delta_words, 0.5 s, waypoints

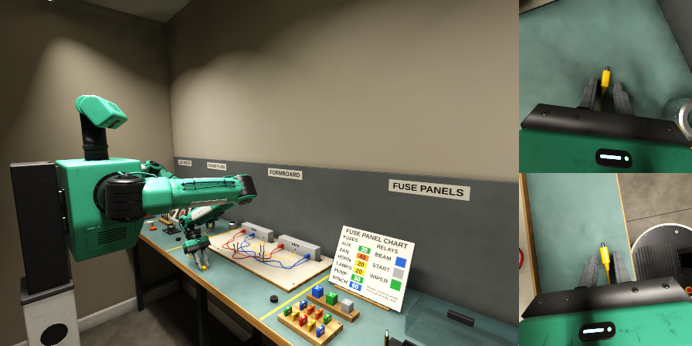R -262 547 1093, 36 84 -41, -75 0 -66, 25. L -327 544 1618, -6 84 54, 99 -1 12, 27. Base. Camera 563, 0 13 99, 100 3 0

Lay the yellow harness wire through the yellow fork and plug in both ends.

R right 0 tipaway 0 close 1 L left 1 down 3 away 4
